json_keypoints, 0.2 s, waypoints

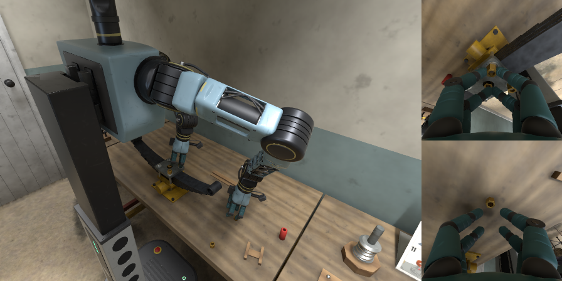R 260 -316 50, -15 20 -97, -82 -57 0, 27, tips 18 -22 131, 19 21 131, -19 21 131, -19 -22 131. L 229 -19 151, -18 17 -97, -67 -74 -1, 11, tips 20 13 130, 19 -14 131, -19 -5 128, -19 6 128. Base. Camera -245 -627 740, 64 56 -52, 66 -75 2
{"right": {"points": [277.4, -340.4, 165.8, 279.0, -302.5, 49.6, 240.7, -329.3, 49.8], "thumb": [18.2, -21.6, 130.8], "index": [18.6, 21.3, 130.9], "middle": [-18.6, 20.6, 131.0], "ring": [-18.6, -21.6, 130.7]}, "left": {"points": [251.3, -39.9, 267.1, 218.8, -30.5, 150.9, 239.7, -7.4, 151.1], "thumb": [20.4, 13.1, 129.8], "index": [18.6, -14.2, 131.3], "middle": [-18.6, -4.7, 127.8], "ring": [-18.6, 5.6, 127.8]}, "base": [0.0, 0.0, 0.000]}

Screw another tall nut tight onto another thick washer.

{"right": {"points": [278.7, -337.9, 159.3, 272.4, -304.1, 42.9, 245.7, -328.1, 42.9], "thumb": [18.2, -14.6, 128.8], "index": [18.6, 11.3, 127.9], "middle": [-18.6, 10.6, 128.0], "ring": [-18.6, -11.6, 127.7]}, "left": {"points": [252.0, -39.6, 270.7, 219.3, -30.3, 154.5, 240.8, -6.8, 154.7], "thumb": [20.3, 13.7, 129.7], "index": [18.6, -15.0, 131.2], "middle": [-18.6, -5.5, 127.7], "ring": [-18.6, 6.2, 127.5]}, "base": [0.0, 0.1, 0.000]}
